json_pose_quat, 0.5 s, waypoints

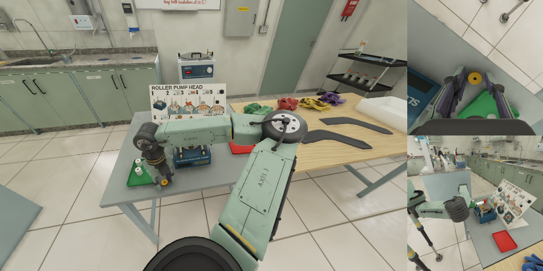R 570 93 800, 0 0 -100, -61 79 0, 41. Base. Camera 239 -15 1311, 75 -13 -65, -18 -98 0
{"arm": {"position": [0.570, 0.093, 0.800], "rotation": [0.001, 0.320, -0.947, 0.000], "gripper": 0.041}, "base": [0.000, 0.000, 0.000]}

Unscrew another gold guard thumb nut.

{"arm": {"position": [0.586, 0.057, 0.927], "rotation": [0.001, 0.186, -0.983, -0.002]}}
